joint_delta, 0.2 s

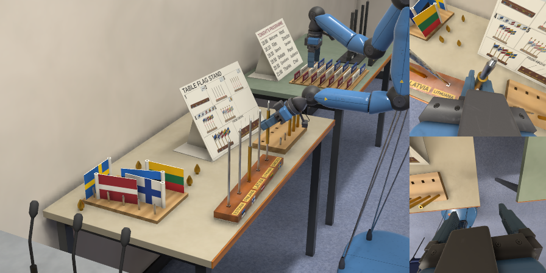R joints 20 21 95 0 -115 -20, 519 -373 1033, 0 0 -100, 0 -100 0, 94. L joints 2 -9 99 -10 -39 12, 554 252 946, 78 13 -62, 16 -99 0, 17. Torso joints 817. Base. Camera -108 2367 1865, 36 -84 -40, -92 -39 -1

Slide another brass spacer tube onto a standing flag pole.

L497510418472568528483 B500500500
